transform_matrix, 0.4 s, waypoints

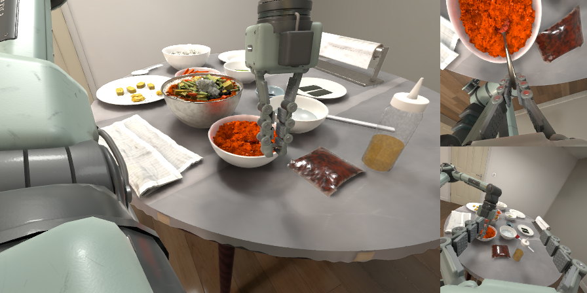R 389 16 333, 38 92 -7, 92 -36 15, 116. L 357 243 108, -9 -17 -98, 90 -43 0, 9. Camera 121 70 304, 49 65 -58, 80 -60 0
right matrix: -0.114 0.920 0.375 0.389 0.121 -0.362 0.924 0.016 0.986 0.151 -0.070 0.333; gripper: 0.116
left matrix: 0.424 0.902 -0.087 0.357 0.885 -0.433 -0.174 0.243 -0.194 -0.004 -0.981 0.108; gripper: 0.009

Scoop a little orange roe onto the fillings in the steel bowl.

right matrix: -0.114 0.920 0.375 0.389 0.121 -0.362 0.924 0.016 0.986 0.150 -0.070 0.333
left matrix: 0.431 0.902 0.007 0.357 0.902 -0.431 0.018 0.243 0.019 -0.001 -1.000 0.093; gripper: 0.000
